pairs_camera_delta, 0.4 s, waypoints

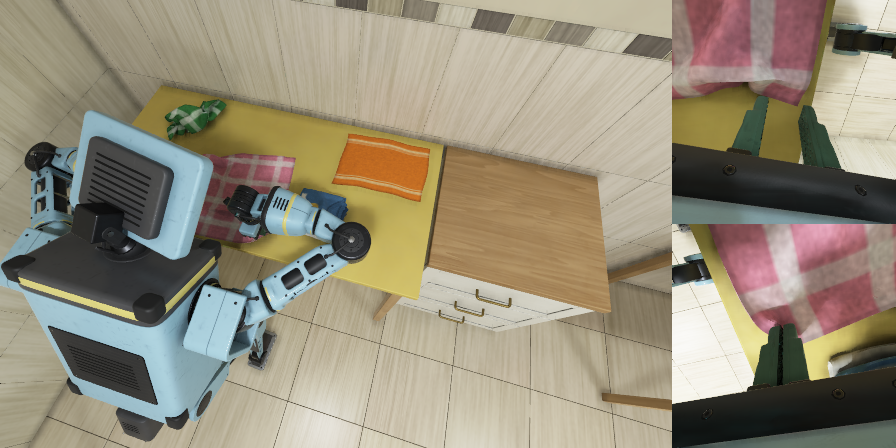R -243 24 992, 2 40 92, 27 -89 38, 2. L -573 -38 1021, 0 43 90, -38 83 -40, 32. Base. Camera 1787, -1 -43 -90

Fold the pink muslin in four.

R: rotation rx=-0.1 ry=+0.0 rz=+0.0 grip=-2 | L: position x=+2 y=+22 z=+33 rotation rx=+0.3 ry=+3.7 rz=+7.0 | base forward=+0 left=+0 turn_left=+0.0
